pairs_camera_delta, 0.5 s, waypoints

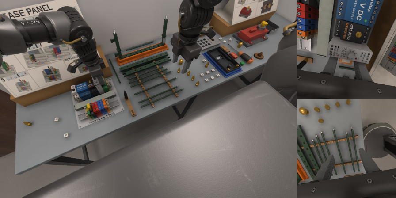R 133 -145 547, 0 49 87, 45 78 -43, 59. L -238 -100 647, 1 48 88, -43 -79 43, 37. Base. Camera 1385, 0 -48 -88

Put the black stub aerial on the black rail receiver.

R: position x=+0 y=+0 z=+0 | L: position x=+9 y=-11 z=-33 rotation rx=-0.1 ry=+0.0 rz=+0.0 | base forward=+0 left=+0 turn_left=+0.0
